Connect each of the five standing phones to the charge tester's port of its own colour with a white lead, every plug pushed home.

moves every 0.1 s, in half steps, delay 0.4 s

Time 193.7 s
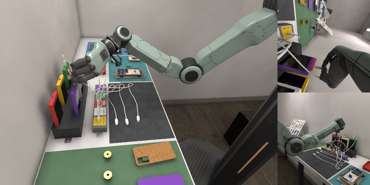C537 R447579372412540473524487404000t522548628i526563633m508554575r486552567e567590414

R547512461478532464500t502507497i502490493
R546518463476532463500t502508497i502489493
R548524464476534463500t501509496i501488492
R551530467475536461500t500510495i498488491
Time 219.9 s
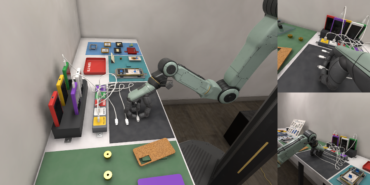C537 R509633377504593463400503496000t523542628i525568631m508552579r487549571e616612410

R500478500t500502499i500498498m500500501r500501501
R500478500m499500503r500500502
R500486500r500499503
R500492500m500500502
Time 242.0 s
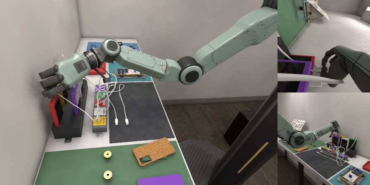C537 R428583356411543485501469405000t523550628i529562629m508554576r486551568e560583404

R503504503
R505504504
R505504504
R505506504
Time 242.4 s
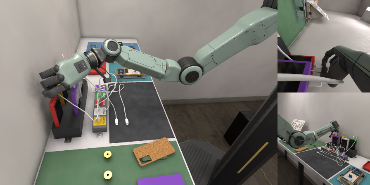C537 R429583356411543485501469405000t523550628i529562629m508554576r486551568e560583404

R503508503
hold
hold
hold
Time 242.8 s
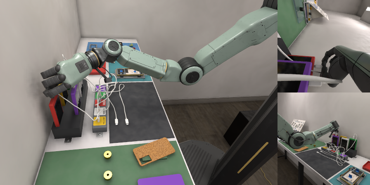C537 R430583357411543485501469405000t523550628i529562629m508554576r486551568e561584404

R499510502500506500500
R500510503500510500500
R502512501
hold
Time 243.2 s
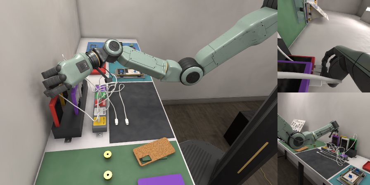C537 R430583357411543485501469405000t523550628i529562629m508554576r486551568e561584404

R499514502
hold
hold
R500514503
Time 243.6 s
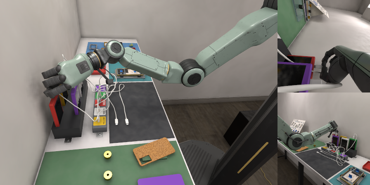C537 R430583357410543489497469405000t523550628i529562629m508554576r486551568e562585403

R499514502
hold
hold
hold
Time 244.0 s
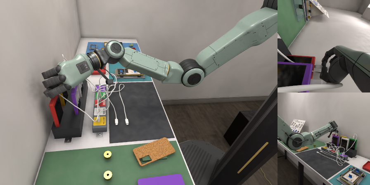C537 R430583357410543489497469405000t523551628i529562629m508554576r486551568e562585403

hold
R500516503
R500518503
hold
R499520502
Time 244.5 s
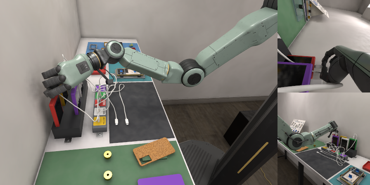C537 R430583357410543489497469405000t523551628i529562629m508554576r486551568e562585403

hold
R499522502
hold
R497522503
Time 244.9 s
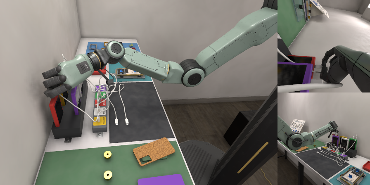C537 R430584357410542489497469405000t522551628i529562629m508554576r486551568e562585403

R497520503
R499518502
R499520502
R497520503503500500500
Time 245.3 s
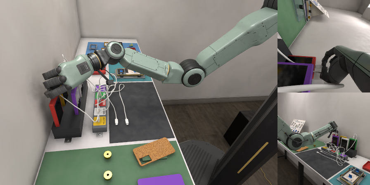C537 R430584357410543489497469405000t522551628i529562629m508554576r486551568e563586404

hold
R499520502
hold
hold
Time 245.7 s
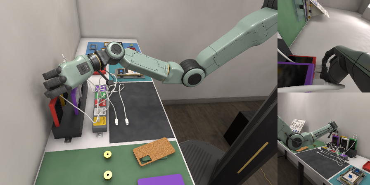C537 R430584357410543489496469405000t522551628i529562629m508554576r486551568e563586404

R497520500
hold
R497520500501500498500t502511494i498490495
R499512502t501502502i497497503m500499503r500499502
R499506502t499483514i493518515m500498508r500497507
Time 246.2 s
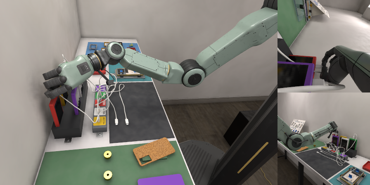C537 R430584357410542490496469405000t522551628i529562629m508554576r486551568e563586403

R497504500t498466519i492536519m500499508r500498508
Rt499460516i494538514m500500507r500499507
Rt499465507i496522504m500500507r500500506
R502498501t500475501i499506500
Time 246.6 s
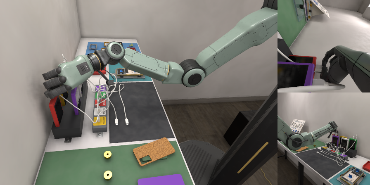C537 R430585358410543490496469405000t521550630i527563632m508553577r487551569e563586404

R502498501t501483499
R506498499t501490499
R515494497t501498499
R526486493t500503500
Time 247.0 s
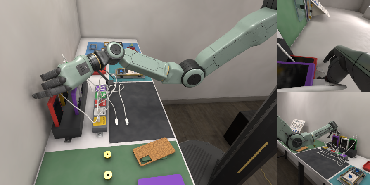C537 R430585357410543490496470405047t519511648i519602649m508552588r487549578e563586403

R537474489t500506500
R549466488t500508499
R568460493t500508499
R584462499t500506500
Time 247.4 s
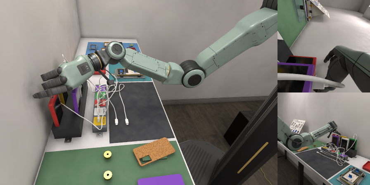C537 R432584357410543490496470405057t520500647i520601649m508552589r487549580e565588403

R584472502493508489500
R575484507488516474500
R566490511482522465500t500500501
R561496511481526461500
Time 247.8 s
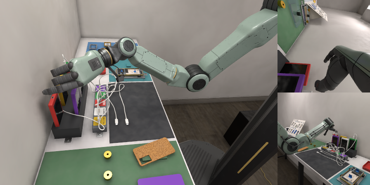C537 R445576355410543490496470405048t520509647i520601649m508552589r487549580e573594403

R558500511479528459500
R560506513476530454500
R560512515474534450500
R559516517473534447500
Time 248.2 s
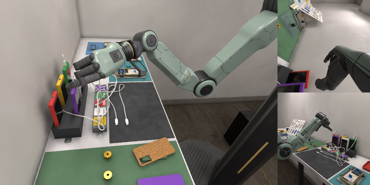C537 R462574357419559496477463410047t520511648i520601649m508552589r487549580e580598401

R557522519473534447500
R555528522475536446500
R555534522475534446500
R552540522473534447500
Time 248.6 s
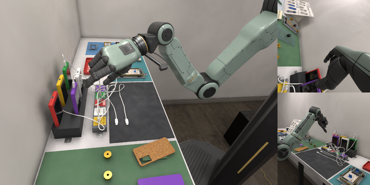C537 R476576360444583498444461427047t520511648i520601649m508552589r487549580e582599400

R551550523473534447500
R548564527473534447500
R546580530475534448500
R537594528482526459500
